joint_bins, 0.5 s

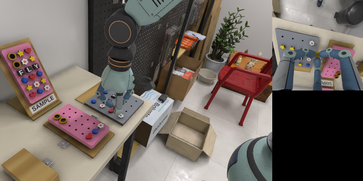R joints -33 28 106 -6 39 -52, 390 263 62, 0 0 -100, 1 100 0, 12, tips 0 -14 133, 11 7 133, -12 7 133. Torso joints 277. Base. Camera 71 549 464, 52 -60 -60, -67 -73 15

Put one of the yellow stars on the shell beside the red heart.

97 150 89 125 147 159 0 128 128 128 128 128 128 128 128 128 128 128 128 128
